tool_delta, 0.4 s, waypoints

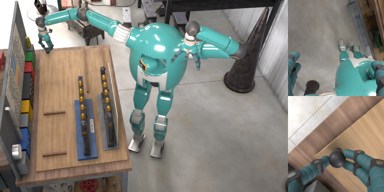R -621 1537 1848, 0 100 2, 89 1 -45, 21, tips 0 -18 144, 12 20 146, -12 19 145. L 294 1170 1332, 0 100 0, -96 0 28, 126, tips 0 75 145, 12 -74 147, -12 -74 147. Base. Camera 2446, 4 73 68, 100 -6 0

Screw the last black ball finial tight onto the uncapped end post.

R500500454500500500485t500537478i500468484m500470486 L500500500 B500500500
